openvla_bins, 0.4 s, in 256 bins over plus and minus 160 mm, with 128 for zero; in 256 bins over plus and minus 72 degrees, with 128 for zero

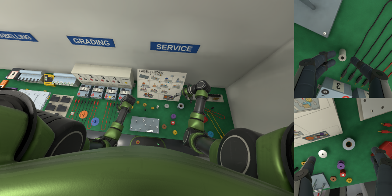R 305 7 924, 0 42 91, 96 25 -12, 126, tips 0 -75 146, 12 74 147, -12 74 147. L -198 126 982, 0 42 91, -97 23 -11, 34, tips 0 26 146, 12 -25 147, -12 -25 147. Base. Camera 999, 0 -42 -91

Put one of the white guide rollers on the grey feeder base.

128 128 128 128 128 128 255 128 128 128 128 128 128 128 128 128 128 133 137 128 128 128 70 128 128 128 128 128 128 128 128 128 128 128 128
